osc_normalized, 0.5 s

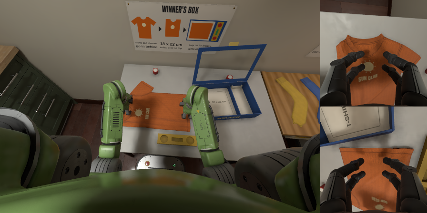R 422 -126 79, 20 0 -98, -98 1 -20, 43, tips 18 -29 147, 18 29 147, -18 29 147, -18 -29 147. L 423 221 79, 20 4 -98, 98 -3 20, 43, tips 19 29 147, 18 -30 147, -18 -29 147, -18 29 147. Base. Camera 93 4 778, 44 3 -90, 7 -100 0

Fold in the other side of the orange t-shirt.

[0.276, 0.002, -0.056, -0.001, 0.197, 0.000, 0.23, 0.000, -0.019, 0.000, 0.000, 0.013, 0.000, 0.000, 0.013, 0.000, 0.000, -0.014, 0.000, 0.279, 0.005, -0.053, -0.042, 0.192, 0.020, 0.23, 0.000, 0.019, 0.000, 0.000, -0.015, 0.000, 0.000, -0.016, 0.000, 0.000, 0.012, 0.000, 0.000, 0.000, 0.000]
